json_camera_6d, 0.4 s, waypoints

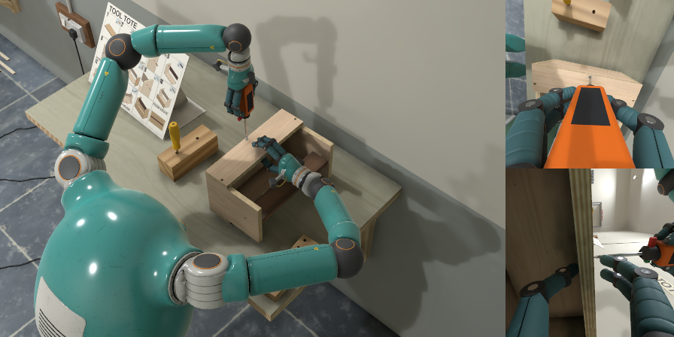R 19 -57 1942, -73 -51 45, -2 -64 -76, 29, tips 0 -24 146, 12 23 146, -12 23 146. L -25 -174 1855, 6 65 76, 56 -65 51, 35, tips 0 27 144, 12 -26 146, -12 -25 145. Base. Camera 1605, -3 -65 -76
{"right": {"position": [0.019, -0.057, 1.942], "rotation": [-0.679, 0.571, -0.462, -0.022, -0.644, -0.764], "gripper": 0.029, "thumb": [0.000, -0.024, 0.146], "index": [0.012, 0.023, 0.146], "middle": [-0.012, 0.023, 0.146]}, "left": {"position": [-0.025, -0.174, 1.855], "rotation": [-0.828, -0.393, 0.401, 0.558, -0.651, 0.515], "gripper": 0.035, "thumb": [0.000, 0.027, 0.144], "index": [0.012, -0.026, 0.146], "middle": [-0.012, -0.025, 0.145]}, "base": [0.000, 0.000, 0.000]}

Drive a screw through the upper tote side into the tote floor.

{"right": {"position": [0.020, -0.057, 1.943], "rotation": [-0.679, 0.570, -0.463, -0.021, -0.645, -0.764], "gripper": 0.030, "thumb": [0.000, -0.024, 0.146], "index": [0.012, 0.023, 0.146], "middle": [-0.012, 0.023, 0.146]}, "left": {"position": [-0.024, -0.162, 1.871], "rotation": [-0.824, -0.405, 0.397, 0.565, -0.636, 0.525], "gripper": 0.020, "thumb": [0.000, -0.010, 0.127], "index": [0.012, 0.003, 0.135], "middle": [-0.012, 0.003, 0.135]}, "base": [0.000, 0.000, 0.000]}
